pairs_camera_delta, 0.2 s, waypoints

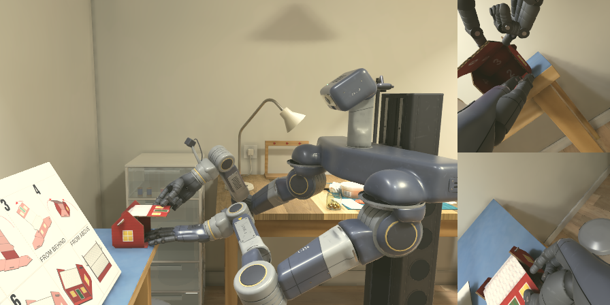R -205 153 1080, -49 52 -70, -64 33 69, 13, tips 12 28 123, 16 69 125, 6 43 74, -10 40 66, -22 39 60. L -166 308 1068, -48 87 13, 88 47 8, 30, tips 55 -104 74, 27 -144 96, 4 -154 102, -18 -145 97, -40 -123 85. Base. Camera 1231, 0 -99 -15

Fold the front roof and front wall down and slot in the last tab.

R: position x=-1 y=-4 z=-4 rotation rx=-4.3 ry=-5.5 rz=-3.6 grip=+4 thumb thumb_x=+3 thumb_y=-4 thumb_z=+1 index index_x=+0 index_y=+0 index_z=+0 middle middle_x=+0 middle_y=+0 middle_z=+1 ring ring_x=+1 ring_y=+0 ring_z=+0 little little_x=+1 little_y=+0 little_z=+0 | L: position x=+2 y=+11 z=+2 rotation rx=+0.1 ry=+0.4 rz=-2.7 grip=-15 thumb thumb_x=-1 thumb_y=+0 thumb_z=+0 index index_x=-1 index_y=+7 index_z=+8 middle middle_x=+0 middle_y=+9 middle_z=+9 ring ring_x=+0 ring_y=+9 ring_z=+9 little little_x=+0 little_y=+0 little_z=+0 | base forward=+0 left=+0 turn_left=+0.0
